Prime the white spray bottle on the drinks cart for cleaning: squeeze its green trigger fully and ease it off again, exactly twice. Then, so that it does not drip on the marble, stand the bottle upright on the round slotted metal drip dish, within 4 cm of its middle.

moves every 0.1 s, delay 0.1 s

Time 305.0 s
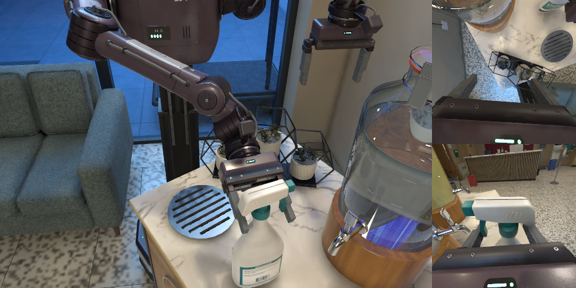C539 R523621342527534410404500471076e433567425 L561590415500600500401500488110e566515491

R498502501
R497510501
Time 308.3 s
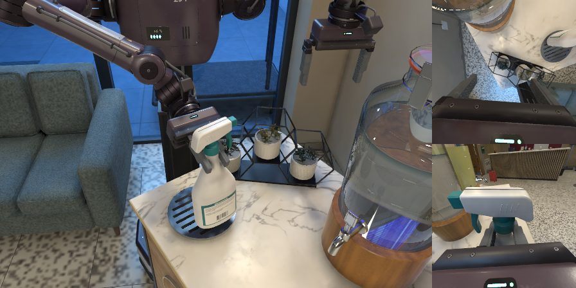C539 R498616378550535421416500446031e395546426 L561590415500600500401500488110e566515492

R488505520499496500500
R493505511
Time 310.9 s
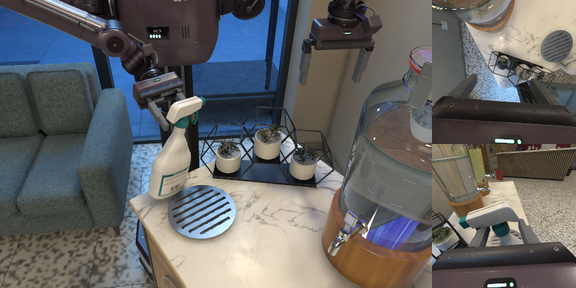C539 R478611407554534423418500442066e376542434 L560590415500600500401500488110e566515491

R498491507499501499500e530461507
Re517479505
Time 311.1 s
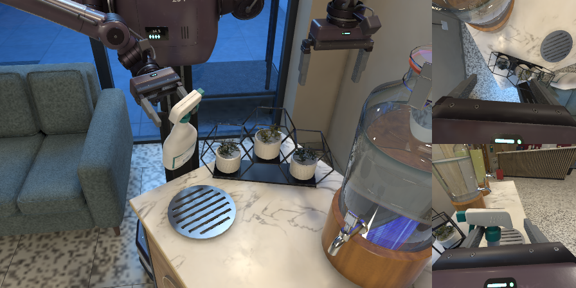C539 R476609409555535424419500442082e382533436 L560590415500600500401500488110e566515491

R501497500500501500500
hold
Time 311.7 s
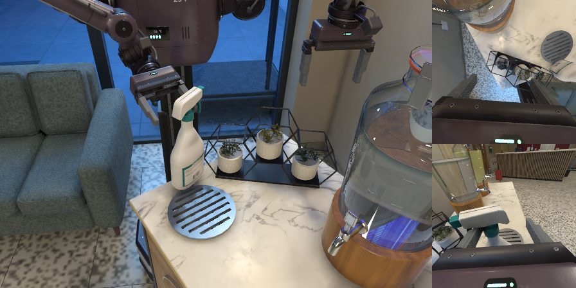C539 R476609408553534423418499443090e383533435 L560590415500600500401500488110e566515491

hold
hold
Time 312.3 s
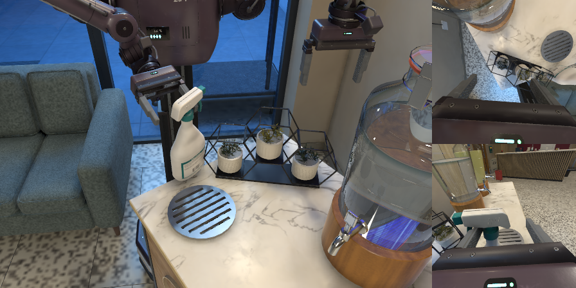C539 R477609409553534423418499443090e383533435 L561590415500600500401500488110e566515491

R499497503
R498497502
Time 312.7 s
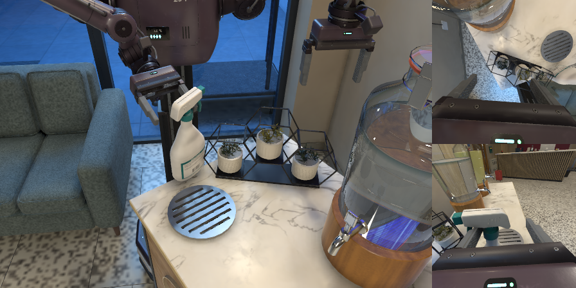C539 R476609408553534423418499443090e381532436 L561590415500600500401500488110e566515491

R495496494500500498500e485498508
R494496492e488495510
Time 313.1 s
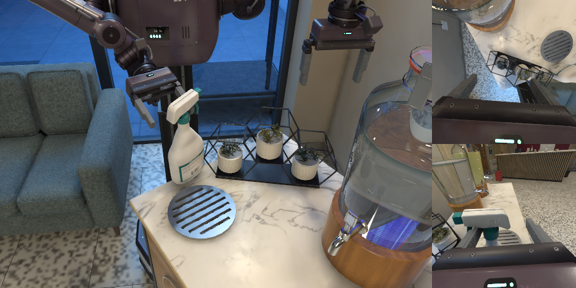C539 R474608404554534423418499443090e376532439 L560590415500600500401500488110e566515491

R497494483497500496500e489504502
R498494481497500497500e490509499
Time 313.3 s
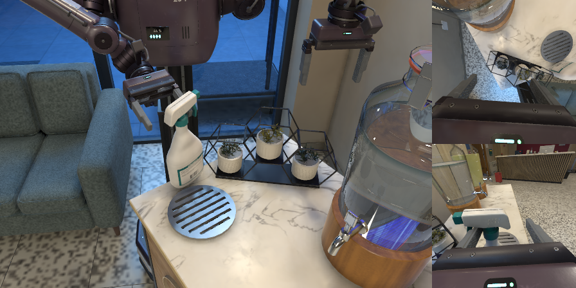C539 R473608401554531422418499443090e374533440 L561590415500600500401500488110e566515491

R500493479497500497500e491512497
R502494479497500496500e493515494
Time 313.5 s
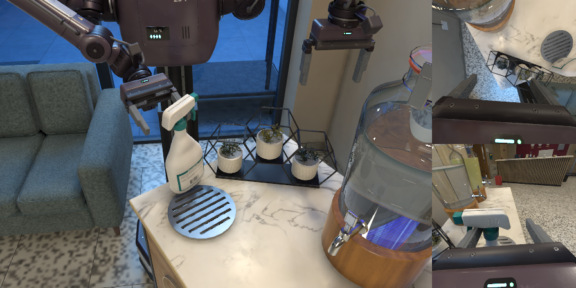C539 R473607396554528421418498443090e372535439 L561590415500600500401500488110e566515491

R505494480497499496500e496517492
R508494481497499496500e498518491
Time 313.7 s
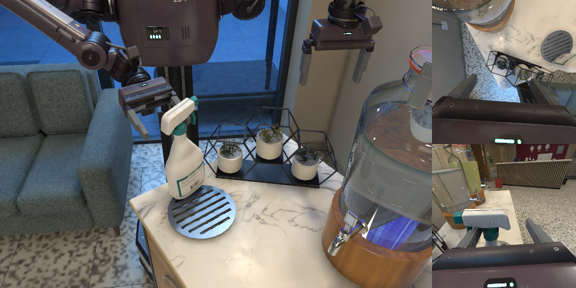C539 R474606390555526421418499443090e371539438 L561590415500600500401500488110e566515491

R509495483497500496500e501519490
R510496484498500497500e502519491
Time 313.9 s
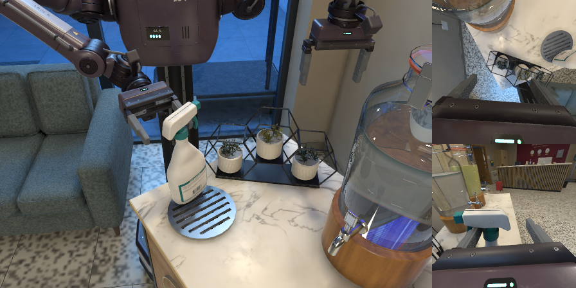C539 R476606386556522420418499442090e372543435 L560590415500600500401500488110e566515491

R511495486498500497500e503519491
R510496488498500497500e503519491
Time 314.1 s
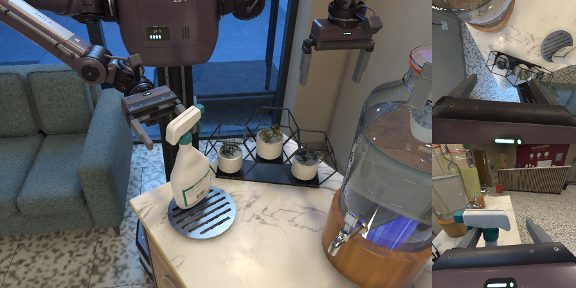C539 R479605382556520420418499443090e372547434 L561590415500600500401500488110e566515491

R509497491499500497500e504516492
R508497493e503512494
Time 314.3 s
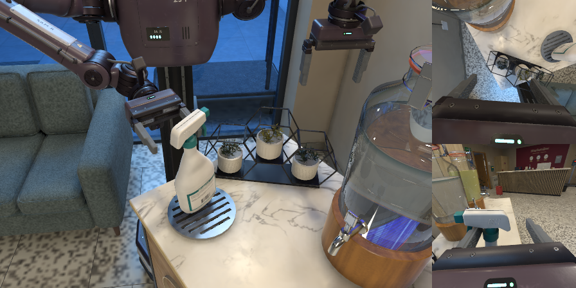C539 R481605379556518419418499443090e373550432 L561590415500600500401500488110e566515491

R507497496e502510496
R505497497e501510497
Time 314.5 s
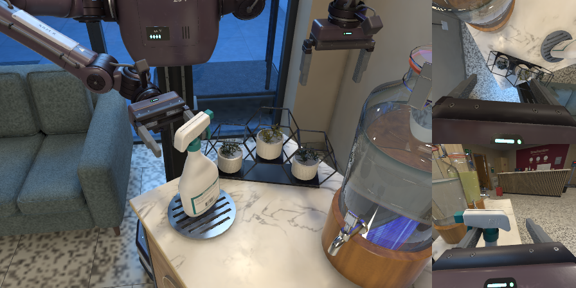C539 R483605377556518419418499443090e374551431 L561590415500600500401500488110e566515491

R502497499e499510498
R500497500e498509499
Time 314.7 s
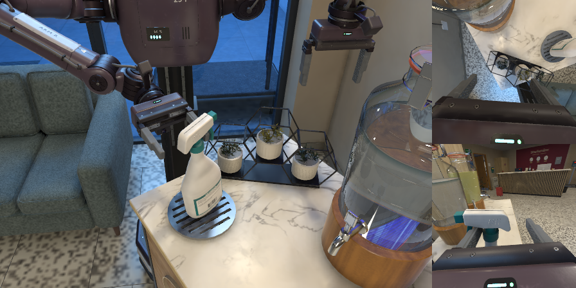C539 R485605376556518419418499443090e374554430 L561590415500600500401500488110e566515492

Re499505499
hold
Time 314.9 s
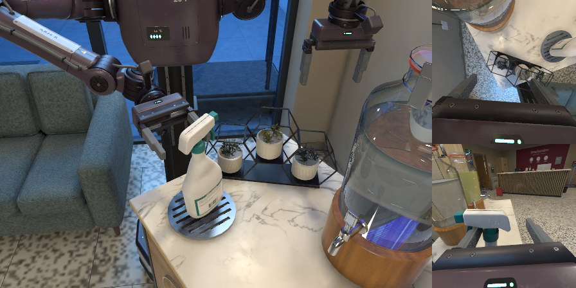C539 R485605376556518419418499443090e373555430 L561590415500600500401500488110e566515491

hold
hold
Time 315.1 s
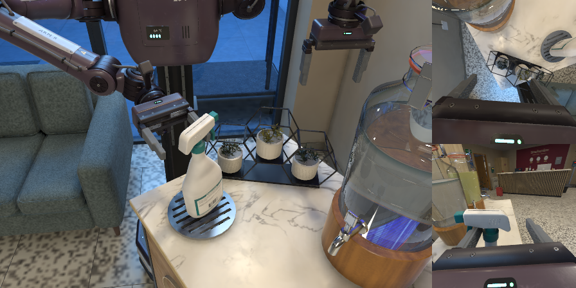C539 R485604376556518419418499443090e373555430 L561590415500600500401500488110e566515491

hold
R498499502
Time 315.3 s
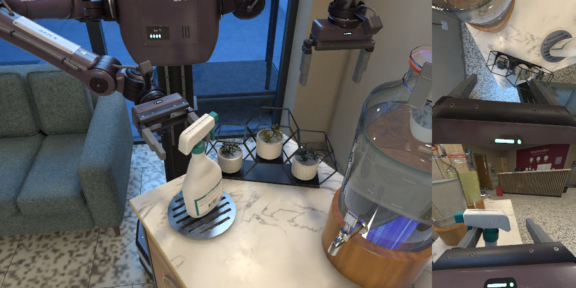C539 R485605376556518419418499443090e373555430 L561590415500600500401500488110e566515491

R497501502
R495503502e498508501
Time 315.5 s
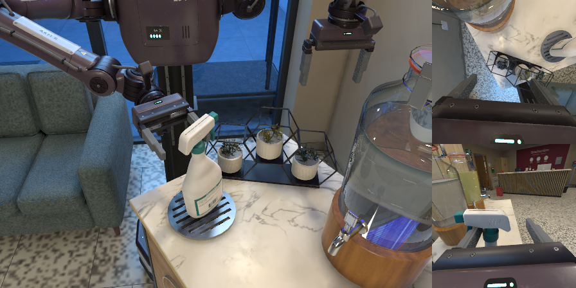C539 R485605376556518419418499443090e373555430 L561590415500600500401500488110e566515491

R494504501500500499500e496510501
R494505501e495511500
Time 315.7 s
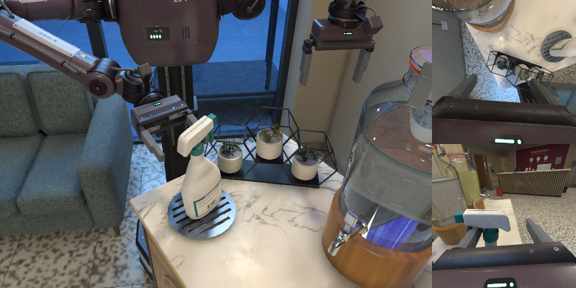C539 R484607376556518419418499443090e372557430 L561590415500600500401500488110e566515491

R495504501e496511500
R496503502e495509500
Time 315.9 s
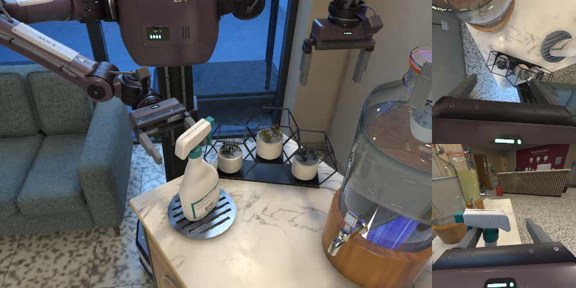C539 R483608375556518419418499443090e372558430 L561590415500600500401500488110e566515491

R497501502e496510501
R499500503e497510500
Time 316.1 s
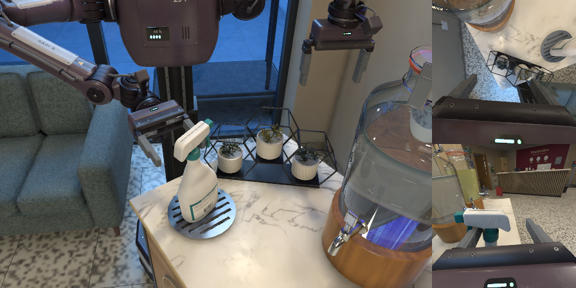C539 R482609375556517419418499443090e370561431 L561590415500600500401500488110e566515491

R500500504e499510500
R501501506
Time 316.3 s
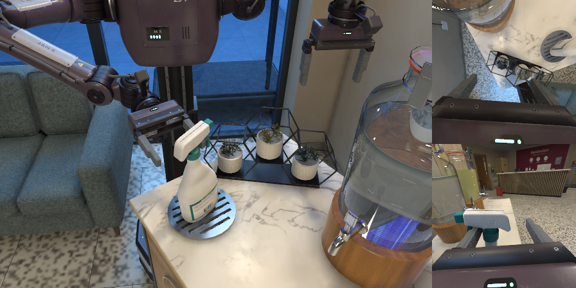C539 R483609376556517419418499443090e370563431 L561590415500600500401500488110e566515491

R502502507
R503503508
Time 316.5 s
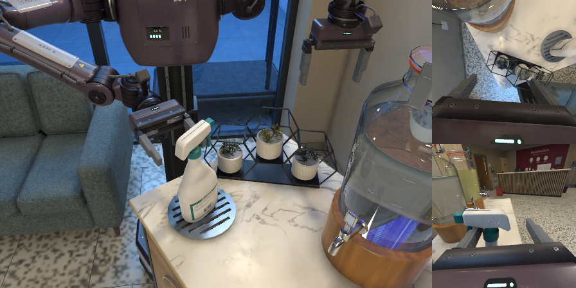C539 R483609377556517419418499443090e370564431 L561590415500600500401500488110e566515491

R503504509
R503504509
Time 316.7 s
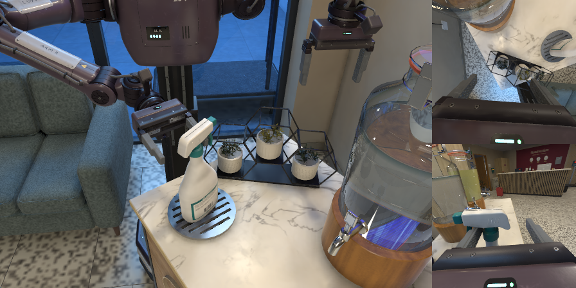C539 R484610379557517419418500443090e371564430 L561590415500600500401500488110e566515491

R503504509
R504505509
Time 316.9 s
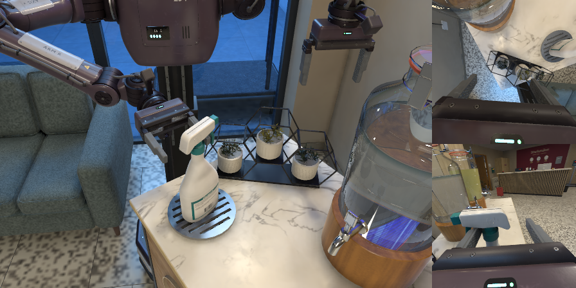C539 R485611381557517419418500443090e373565429 L561590415500600500401500488110e566515491

R504505509
R503504508
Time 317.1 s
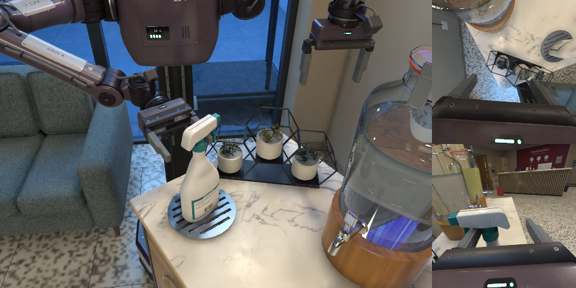C539 R486612383556517419418500443090e374566428 L561590415500600500401500488110e566515491

R503503508
R503501506
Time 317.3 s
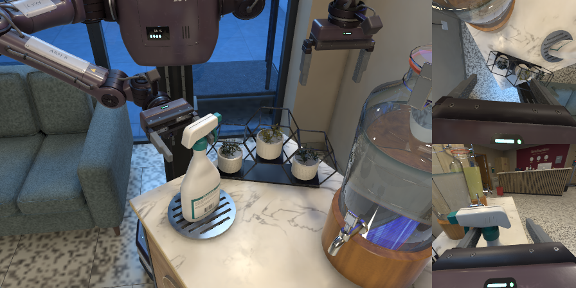C539 R487613384556517419418500443089e376566427 L561590415500600500401500488110e566515491

R501501505
hold
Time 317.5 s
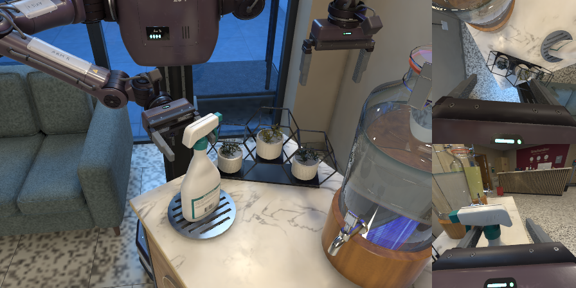C539 R487613385556517419418500443089e376566427 L561590415500600500401500488110e566515491

hold
R500499502
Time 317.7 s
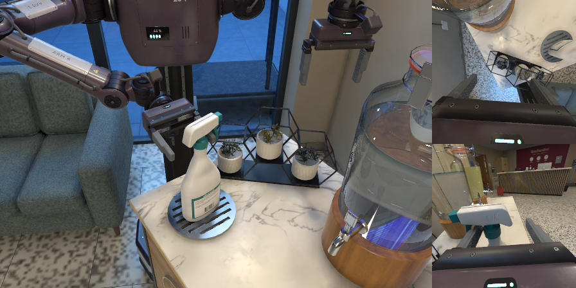C539 R488613385556517419418500443089e376566427 L561590415500600500401500488110e566515491

hold
R499499502
R497499505
R494499508
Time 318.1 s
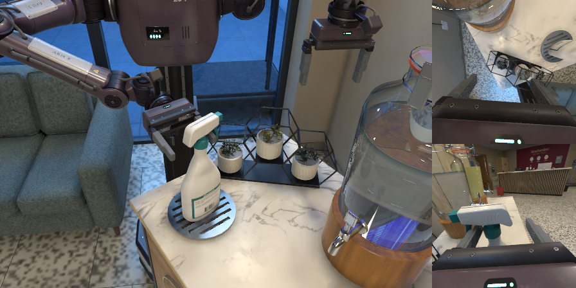C539 R488613385556517419418500443089e376566427 L561590415500600500401500488110e566515491

R490499512e490509505
R486499516e485515507
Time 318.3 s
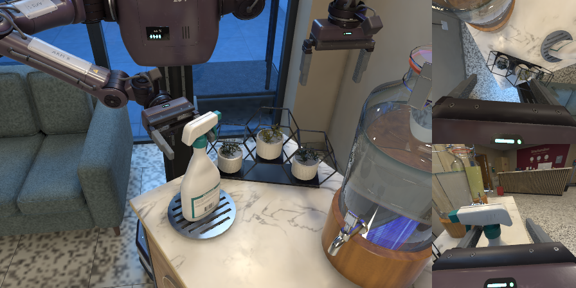C539 R486613387556517419418500443089e374568428 L561590415500600500401500488110e566515491

R483499519e484515508
R481498521e483515510
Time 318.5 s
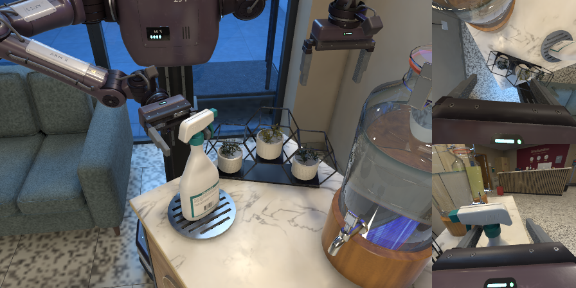C539 R483613390557518419418500443090e371571430 L561590415500600500401500488110e566515491

R479494525e479517514
R477489528e475519519
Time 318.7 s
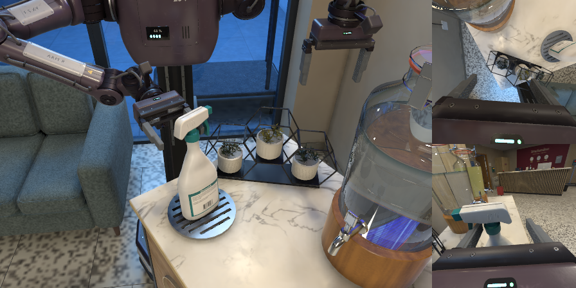C539 R479612395557518419418500443090e366575433 L561590415500600500401500488110e566515491

R479484526e475517521
R483483520e479509518
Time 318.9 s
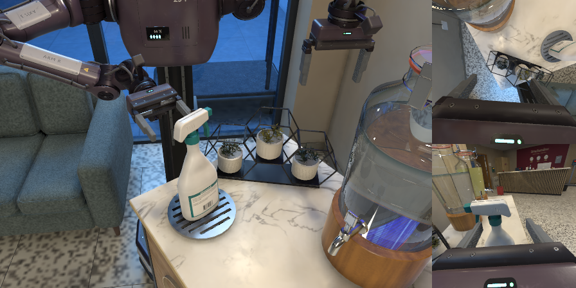C539 R474609401557518420418500442090e360578437 L561590415500600500401500488110e566515491

R490489511e488502511
R497496504
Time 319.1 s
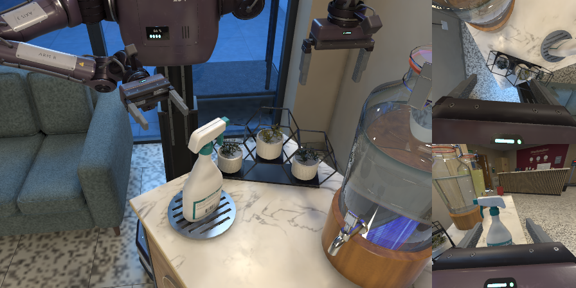C539 R470606405557518419418500443090e357579440 L560590415500600500401500488110e566515491

hold
hold
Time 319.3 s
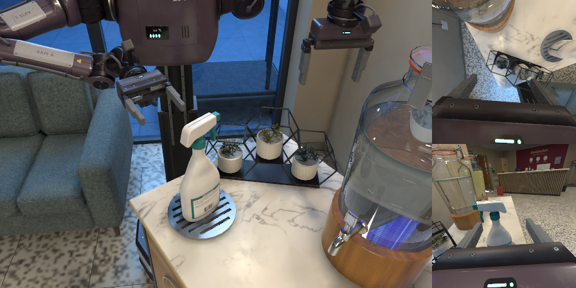C539 R470605405557517419418500443090e357579440 L560590415500600500401500488110e566515491

hold
hold
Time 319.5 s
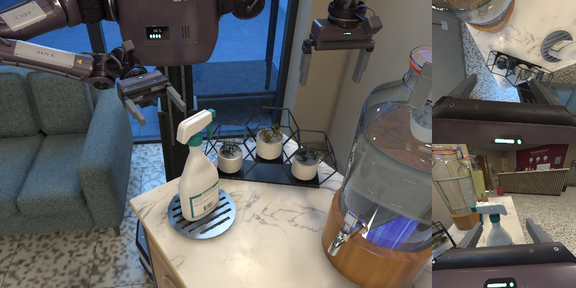C539 R470606404557517419418500443090e357579440 L561590415500600500401500488110e566515491

R499500503
R500502503
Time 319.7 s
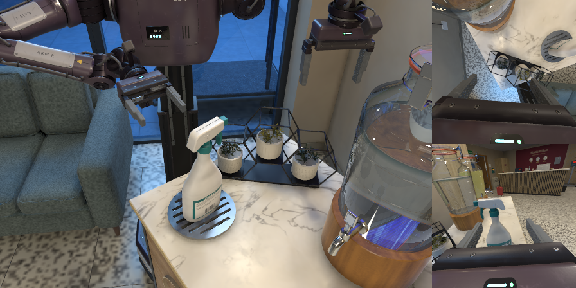C539 R470605404557517419418500443090e357579440 L560590415500600500401500488110e566515491

R500502502
hold
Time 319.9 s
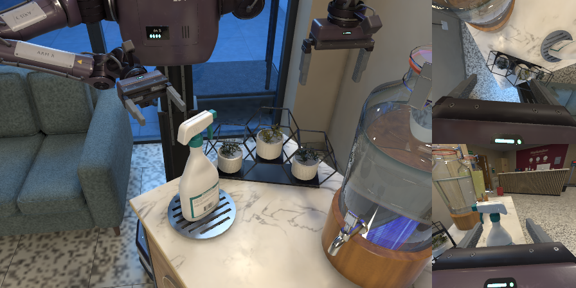C539 R470606405557517419418500442090e357580440 L560590415500600500401500488110e566515491

hold
hold
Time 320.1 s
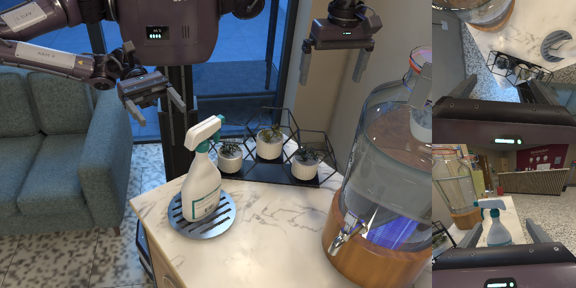C539 R470606405557517419418500443090e357580440 L561590415500600500401500488110e566515491

hold
hold
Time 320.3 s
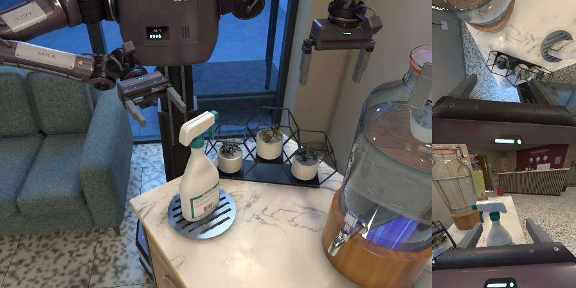C539 R470606405557517419418500443090e357580440 L561590415500600500401500488110e566515491

hold
hold
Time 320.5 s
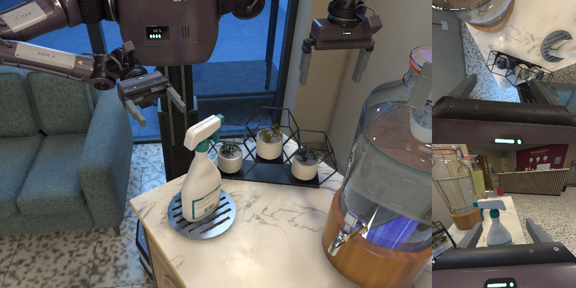C539 R470606405557517419418500443090e357580440 L560590415500600500401500488110e566515491

hold
hold
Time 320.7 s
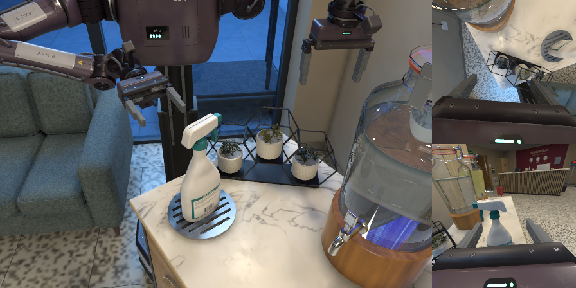C539 R470606405557517419418500443090e357580440 L560590415500600500401500488110e566515491

hold
hold
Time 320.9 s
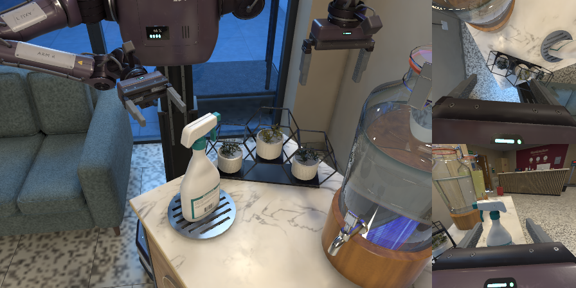C539 R470606405557517419418500443090e357580440 L561590415500600500401500488110e566515491

hold
hold
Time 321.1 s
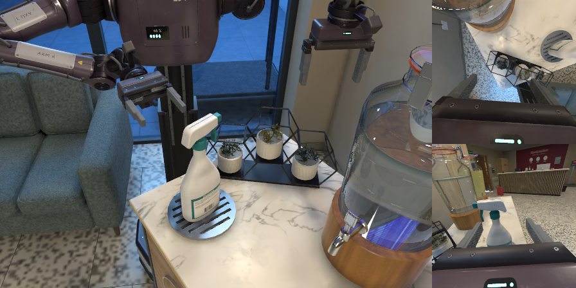C539 R470606405557517419418500443090e357580440 L560590415500600500401500488110e566515491

hold
hold
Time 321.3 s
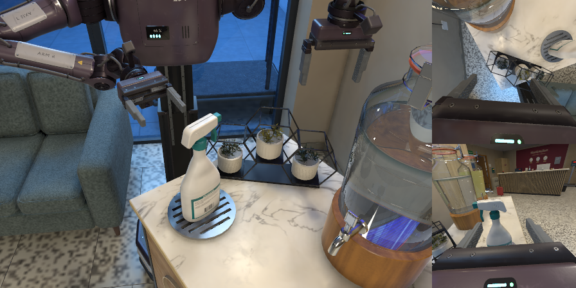C539 R470606405557517419418500443090e357580440 L560590415500600500401500488110e566515491

hold
hold
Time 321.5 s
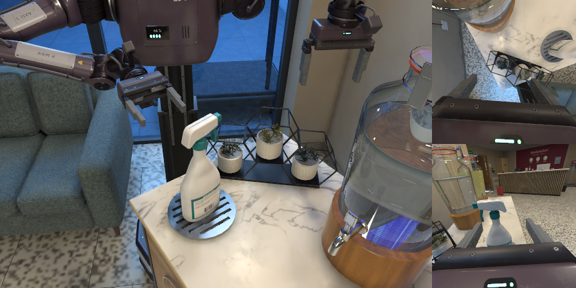C539 R470606405557517419418500443090e357580440 L560590415500600500401500488110e566515491

hold
hold
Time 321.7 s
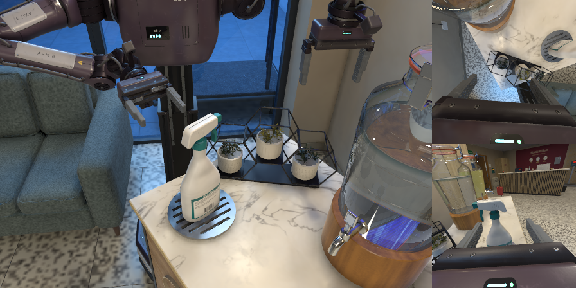C539 R470606405557517419418500443090e357580440 L560590415500600500401500488110e566515491

hold
hold
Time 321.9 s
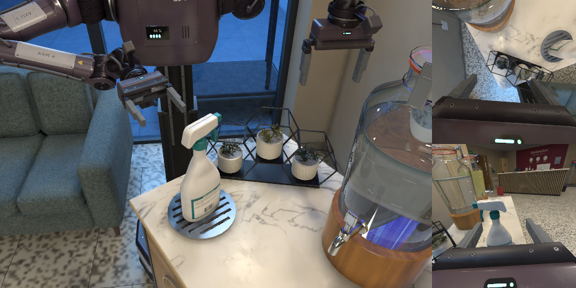C539 R470606405557517419418500443090e357580440 L560590415500600500401500488110e566515491

hold
hold
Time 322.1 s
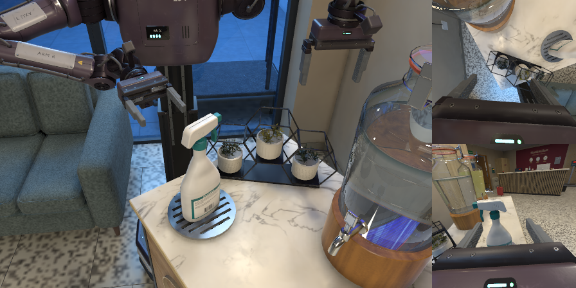C539 R470606405557517419418500443090e357580440 L560590415500600500401500488110e566515491

done
